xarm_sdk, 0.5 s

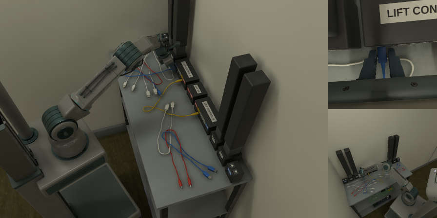R 752 154 39, 40 -13 -91, -32 -95 -1, 19. Base. Camera 0 -788 1168, 37 50 -78, 81 -59 0
arm.set_servo_cartesian([752.2, 154.2, 38.8, -179.5, -24.7, -18.8])
arm.set_gripper_position(147)
base.move(0.0, 0.0, 0.0)

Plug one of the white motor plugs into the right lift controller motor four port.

arm.set_servo_cartesian([751.9, 153.8, 39.4, -179.5, -24.7, -18.9])
arm.set_gripper_position(168)
base.move(-0.3, 0.0, 0.1)
